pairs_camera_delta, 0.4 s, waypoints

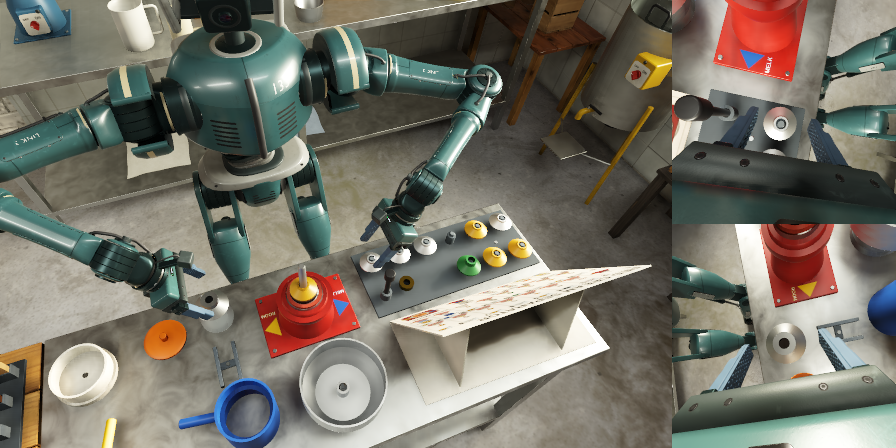R -278 144 899, 46 39 79, 34 75 -57, 92. L 86 62 1025, -47 66 59, -34 -75 57, 70. Base. Camera 926, 1 -60 -80

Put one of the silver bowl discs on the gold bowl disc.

L: position x=+2 y=+23 z=+32 rotation rx=+0.4 ry=-0.2 rz=+0.1 | base forward=+0 left=+0 turn_left=+0.0
